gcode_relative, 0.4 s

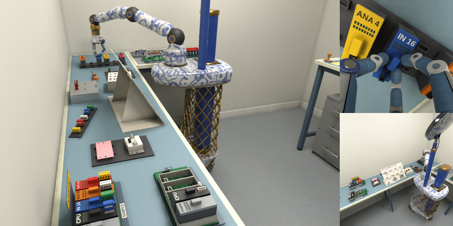R 531 -441 80, 4 0 -100, 100 -1 4, 21, tips 0 -22 146, 14 9 146, -14 8 147. Base. Camera 613 1594 578, -27 -85 -45, -95 31 0

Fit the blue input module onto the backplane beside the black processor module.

G91 G1 X0.0 Y0.0 Z0.0 A0.0 B0.0 C0.0 S15.9
M100 (index) -4.7 -3.2 0.4
M100 (middle) -1.5 0.7 -0.6
